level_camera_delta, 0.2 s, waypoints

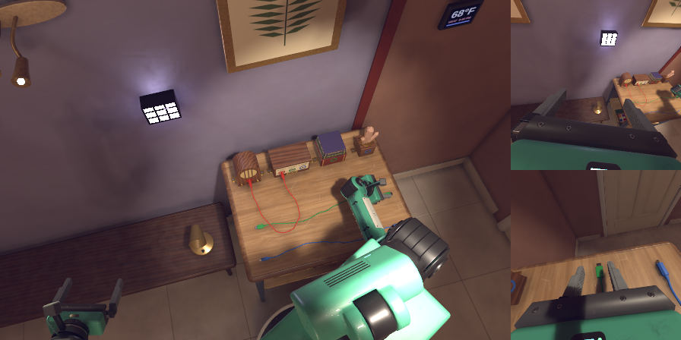R 465 1502 655, 77 60 22, 25 2 -97, 44. L -426 936 178, -4 53 85, 100 8 -1, 110. Base. Camera 2381, -4 89 45, 100 5 0

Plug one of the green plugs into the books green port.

R506507500500501500500 L500500500500500500500 B500500500
